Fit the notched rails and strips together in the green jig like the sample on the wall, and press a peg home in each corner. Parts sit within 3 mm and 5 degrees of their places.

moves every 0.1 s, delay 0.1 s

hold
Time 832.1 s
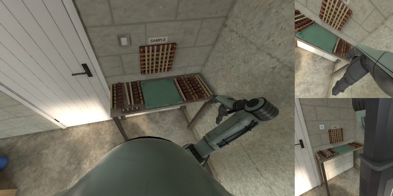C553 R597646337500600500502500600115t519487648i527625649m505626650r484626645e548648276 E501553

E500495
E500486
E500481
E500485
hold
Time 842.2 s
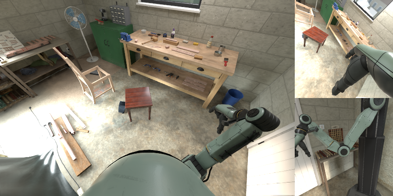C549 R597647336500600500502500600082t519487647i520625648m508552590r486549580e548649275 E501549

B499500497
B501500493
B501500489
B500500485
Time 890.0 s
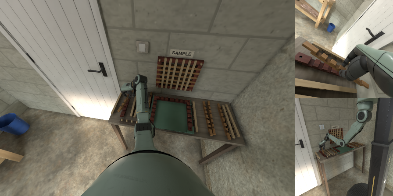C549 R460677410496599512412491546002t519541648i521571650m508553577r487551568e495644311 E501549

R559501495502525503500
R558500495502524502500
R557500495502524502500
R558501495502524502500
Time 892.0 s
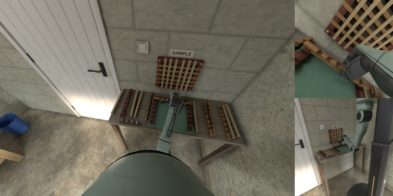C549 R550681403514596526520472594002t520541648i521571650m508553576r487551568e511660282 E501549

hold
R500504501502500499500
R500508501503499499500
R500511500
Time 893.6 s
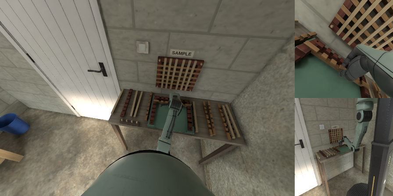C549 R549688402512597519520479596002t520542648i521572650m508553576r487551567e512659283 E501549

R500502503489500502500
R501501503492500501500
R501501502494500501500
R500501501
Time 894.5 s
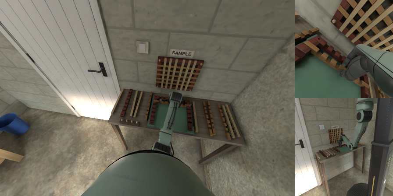C549 R549689403510599505520493598002t520541648i521571650m508553576r487551567e514655291 E501549

R500501500t500499500
Ri500501500
Rt500499500i500501500
Rt500499500
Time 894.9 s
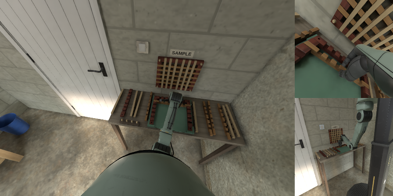C549 R549689403510599505520493598006t519539648i521574650m508553576r487551567e514655291 E501549

Rt500498500i499502500
hold
Rm500500501r500500501
Ri500501500m500500505r500498506
R500498500m500499505r500499506
R500494500m500499509r500499507
R500488500m500500505r500499506
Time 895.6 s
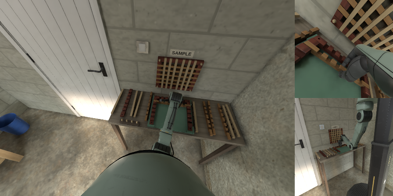C549 R549689403510599505520493598007t519538648i521576651m508553580r487550573e514655291 E501549

R500482500m500501505r500499506
R509478496500504501500m500500503
R525477491500511501500m500500503
R540483485500518502500m500500503
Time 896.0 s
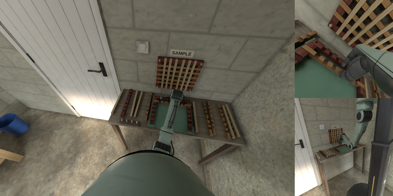C549 R553681401510599505525493597007t519538648i521576651m508553587r487549579e516654293 E501549

R551491481500523503500
R557497478500525503500
R558500477501526502500
R558501477501526502500
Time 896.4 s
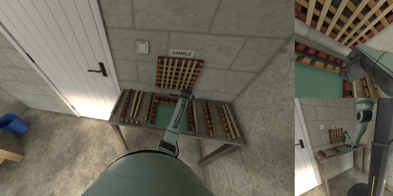C549 R575677393506600503556494582007t519538648i521576651m508553589r487549580e522653292 E501549

R558500477501526502500
R558499477502526502500
R558500477502526501500
R558500477502526501500
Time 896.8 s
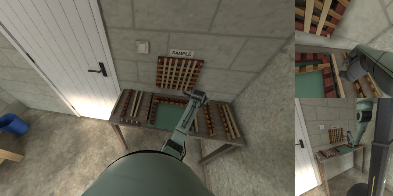C549 R600677383503600504584496554007t519538648i521576651m508553589r487549580e531649294 E501549

R558500477502527501500
R558501477502527500500
R558501477502526500500
R555505478502525500500
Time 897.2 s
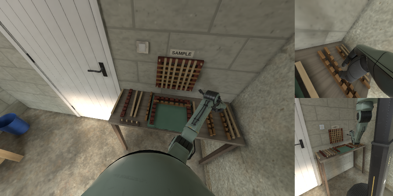C549 R626678373502600506599497516007t519538648i521576651m508553589r487549580e543641297 E501549

R550512480502523499500
R538518485502518499500
R523520491501511499500
R510516496500505499500
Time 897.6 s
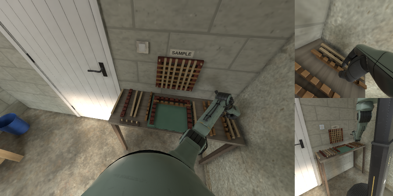C549 R645683365503600508599498486007t519538648i521576651m508553589r487549580e552632300 E501549

R503508499
hold
R499500500500500499500
hold
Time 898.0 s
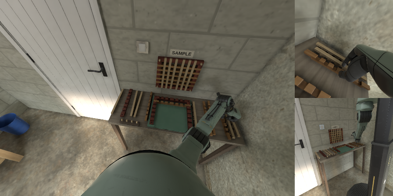C549 R647686365504600508599497483007t519538648i521576651m508553589r487549580e553632300 E501549

hold
R500506500
R500511500
R500512500
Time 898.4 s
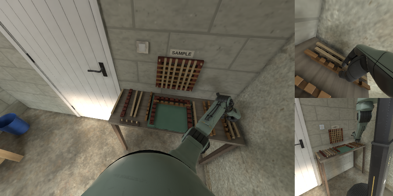C549 R647688364505600508599497483007t519538648i521576651m508553589r487549580e552632300 E501549

R500509500
R500507500
R500505500
hold
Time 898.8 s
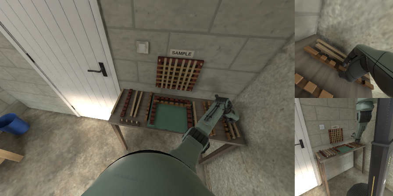C549 R647692365505600508599497483007t519538648i521575650m508553589r487549580e553632300 E501549

hold
hold
Rt500502500i500496500
Rt500504500i500494500
Ri501494500
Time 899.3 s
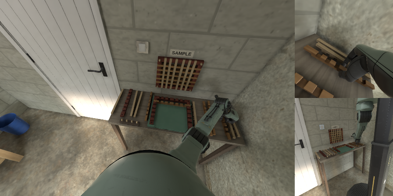C549 R647692364505600508599497483004t519539648i521573651m508553589r487549580e552632300 E501549

Rt500501500i500499499
Rt501503499i501495498
Rt501507498i502491497m500500497r500500497
Rt501510497i502488497m500500496r500500496
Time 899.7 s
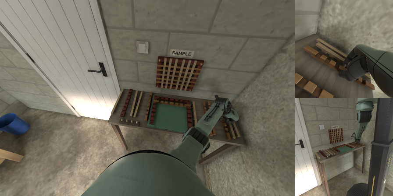C549 R647692364505600508599497483003t520540648i522571650m508553589r487549579e552632300 E501549

hold
R500498500t501510497m500500496r500500497
R500494500m500500496r500500497
R500488500r500500497
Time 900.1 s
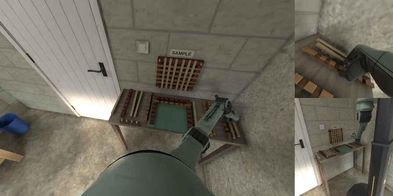C549 R647691364505600508599497483002t519540648i522570650m508553583r487549574e552632300 E501549

R499483500m500500496r500501497
R495477502500497499500r500501497
R487471504500494499500m500500496r500501497
R474474507500489498500
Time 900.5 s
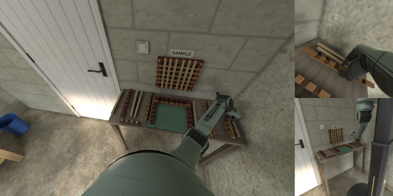C549 R644682365506599508599495487002t519540648i522570650m508553579r487550571e550634299 E501549

R461484511500483497500m500500497r500501497
R453495514500480497500
R449499515500478497500
R447501516501477497500
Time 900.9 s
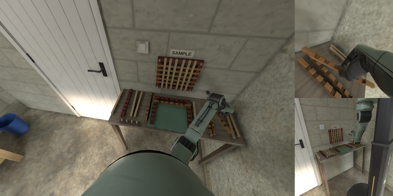C549 R626677371508599510598490516002t519540648i522570650m508553576r487551568e538647293 E501549

R447501516501476497500
R447501515501476497500
R447500515502477497500
R447501515503477498500
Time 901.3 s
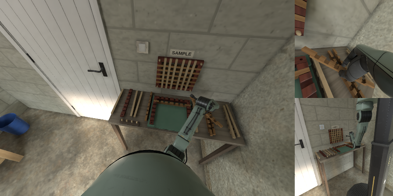C549 R602677378510598515586484549002t519540648i522570650m508553576r487551568e526655285 E501549

R448501515503476498500
R447501516503476498500
R447501516503476498500
R448501515503476499500
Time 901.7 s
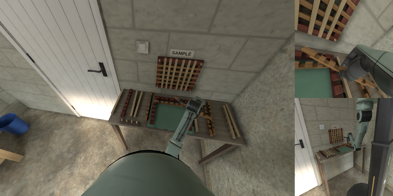C549 R579677385507597522563478575002t519540648i522570650m508553576r487551568e518660278 E501549

R448500515504477499500
R449501515504477499500
R453502515504478500500
R461503512503482500500
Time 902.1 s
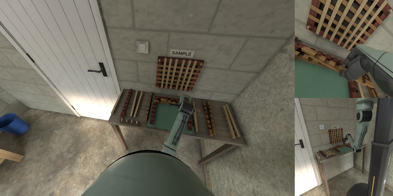C549 R557677391501596528534473590002t519540648i522570650m508553576r487551568e513662275 E501549

R471504508502487501500
R482505505502492501500
R492506503501496501500
R498507501
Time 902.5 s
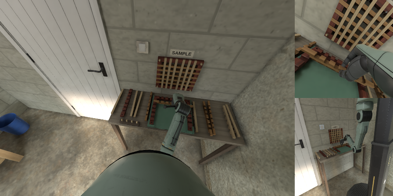C549 R548679394497595530522471593002t519540648i522570650m508553576r487551568e512662275 E501549

R500506500
R500505500
Rt502510497i501490497m500501499r500501500
hold
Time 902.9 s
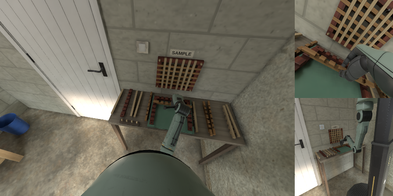C549 R548681394497595530521471593002t519540648i522570650m508553576r487551568e512662274 E501549

hold
R500504500502500500500
R501508500503500500500
R500510500
